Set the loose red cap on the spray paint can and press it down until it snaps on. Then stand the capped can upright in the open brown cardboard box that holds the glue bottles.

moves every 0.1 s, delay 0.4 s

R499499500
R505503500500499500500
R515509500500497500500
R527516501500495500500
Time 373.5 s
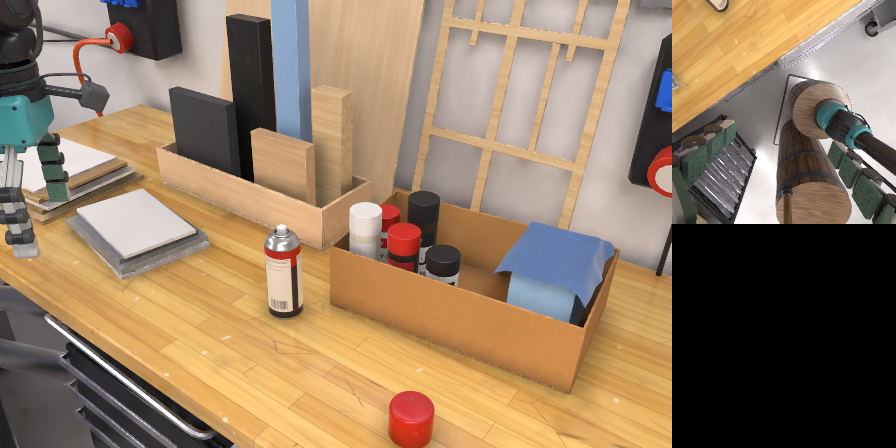C529 R417584402500600500512500401116

R537522501500493500500
R543526501500492499500
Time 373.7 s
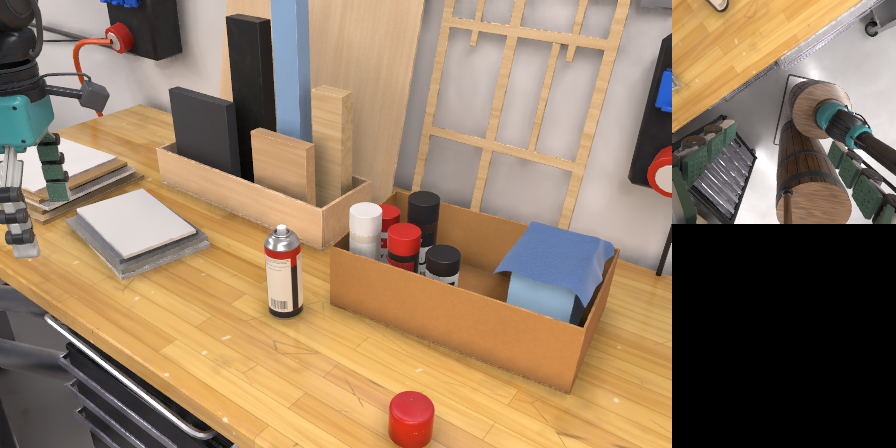C529 R418584402500600500513500401116

R546527501500492499500
R546528502500491499500
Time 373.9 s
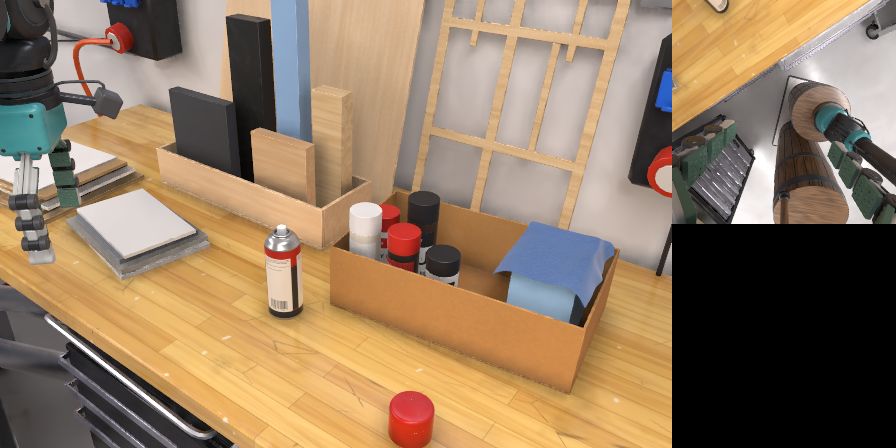C529 R423588402499600500517500401116

R547528502500491499500
R547527501500491499500
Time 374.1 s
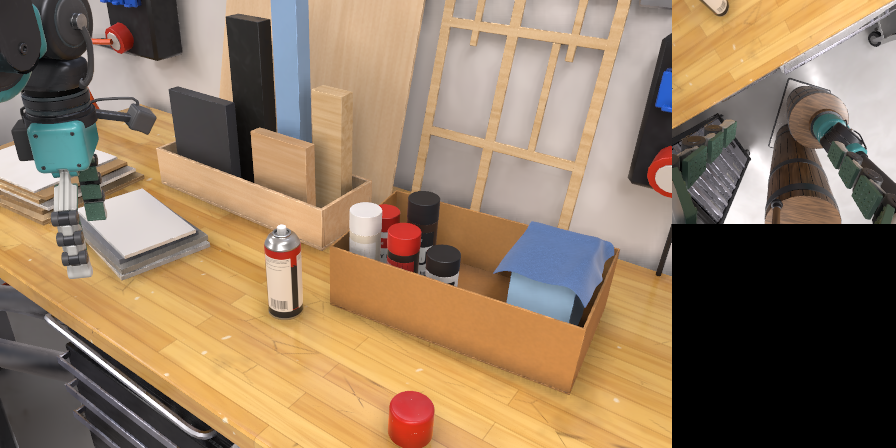C529 R433594403499600500523500403116

R547527502500491498500
R547528502499491498500
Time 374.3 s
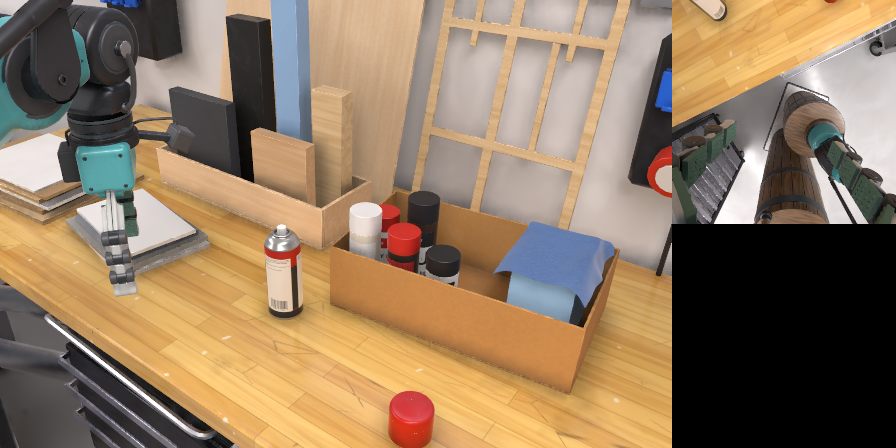C529 R443600403499600500529501404116

R547528502499492499500
R547528502500492499500
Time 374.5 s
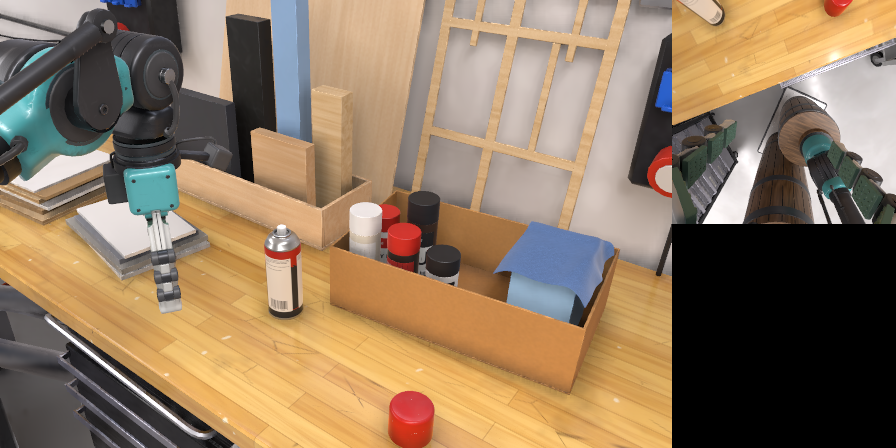C529 R453606404498600501535501406116

R547528501500491498500
R546528501500491498500
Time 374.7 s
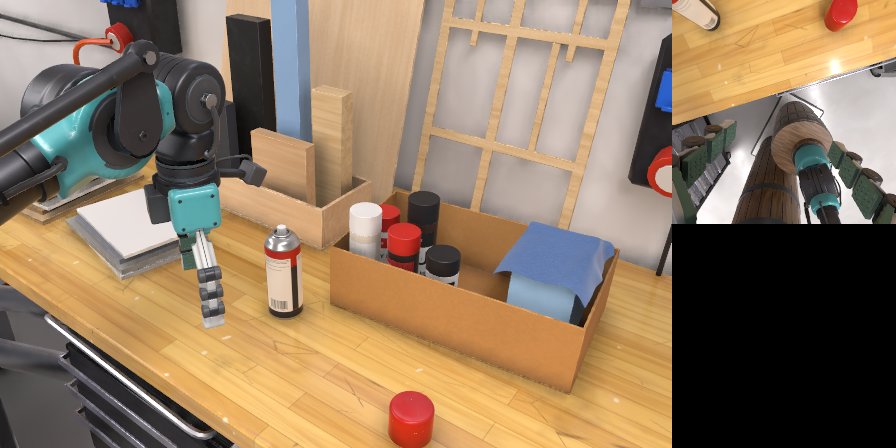C529 R463612405499600500542501409116

R546527502500491499500
R547527502500491499500
